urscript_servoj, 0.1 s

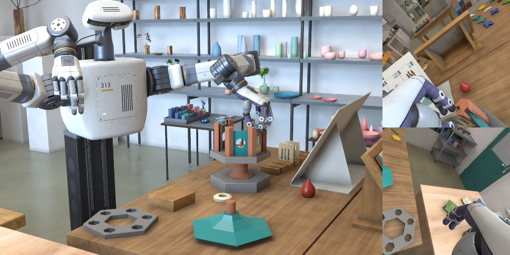R joints 126 69 -91 123 -96 100 -109, 452 -312 319, 0 0 -100, 93 -36 0, 67, tips 15 6 124, 24 88 125, 7 88 126, -10 41 66, -21 39 59. L joints 105 50 -96 111 59 -90 88, 585 243 199, 8 3 -100, -88 -46 -8, 13, tips 14 -31 124, 23 -57 127, 6 -60 125, -10 -43 57, -22 -41 51. Torso joints 612. Base. Camera 1728 -913 547, -77 60 -21, 62 79 -2
servoj([2.2072, 1.2044, -1.5815, 2.1440, -1.6840, 1.7525, -1.9108]) # right
rq_move(76) # right
set_thumb([0.015, 0.006, 0.124]) # right
set_index([0.024, 0.088, 0.125]) # right
set_middle([0.007, 0.088, 0.126]) # right
set_ring([-0.010, 0.041, 0.066]) # right
set_little([-0.021, 0.039, 0.059]) # right
servoj([1.8278, 0.8690, -1.6670, 1.9359, 1.0317, -1.5698, 1.5329]) # left
rq_move(222) # left
set_thumb([0.014, -0.031, 0.124]) # left
set_index([0.023, -0.057, 0.127]) # left
set_middle([0.006, -0.060, 0.125]) # left
set_ring([-0.010, -0.043, 0.057]) # left
set_little([-0.022, -0.041, 0.051]) # left
set_torso([0.612])
set_base([0.000, 0.000, 0.0000])

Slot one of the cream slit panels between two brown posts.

rq_move(75) # right
set_thumb([0.015, 0.005, 0.124]) # right
set_middle([0.006, 0.088, 0.125]) # right
servoj([1.8665, 0.8787, -1.6316, 1.9214, 1.0783, -1.5851, 1.4650]) # left
rq_move(185) # left
set_thumb([0.015, -0.027, 0.124]) # left
set_index([0.023, -0.068, 0.126]) # left
set_middle([0.006, -0.067, 0.125]) # left
set_ring([-0.010, -0.042, 0.061]) # left
set_little([-0.021, -0.039, 0.056]) # left
